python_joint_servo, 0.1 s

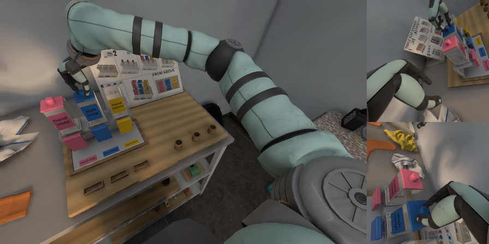R joints 98 40 -64 84 103 -77 47, 571 15 1096, 0 2 -100, 74 67 1, 7, tips 13 26 105, 13 55 106, 6 37 55. L joints 102 75 -78 78 144 -78 -7, 578 262 1148, 1 1 -100, -59 81 0, 17, tips 13 -19 104, 13 -59 106, 6 -37 62. Torso joints 244. Base. Head -31 41. Camera 131 -42 1368, 55 -39 -74, -51 -86 7
right.servo_j([1.709, 0.697, -1.125, 1.460, 1.799, -1.350, 0.823])
right.gripper.move(0.007)
right.move_thumb(0.013, 0.026, 0.105)
right.move_index(0.013, 0.055, 0.106)
right.move_middle(0.006, 0.037, 0.055)
left.servo_j([1.788, 1.304, -1.359, 1.367, 2.519, -1.369, -0.126])
left.gripper.move(0.017)
left.move_thumb(0.013, -0.019, 0.104)
left.move_index(0.013, -0.059, 0.106)
left.move_middle(0.006, -0.037, 0.062)
torso.move(0.244)
base.move(0.000, 0.000, 0.000)
head.move(-0.541, 0.724)

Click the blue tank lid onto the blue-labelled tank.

right.servo_j([1.716, 0.695, -1.123, 1.452, 1.808, -1.357, 0.820])
right.gripper.move(0.011)
right.move_thumb(0.013, 0.022, 0.105)
right.move_index(0.013, 0.058, 0.106)
right.move_middle(0.006, 0.037, 0.056)
left.servo_j([1.787, 1.303, -1.359, 1.366, 2.519, -1.369, -0.126])
left.gripper.move(0.016)
left.move_index(0.013, -0.059, 0.105)
left.move_middle(0.006, -0.036, 0.062)
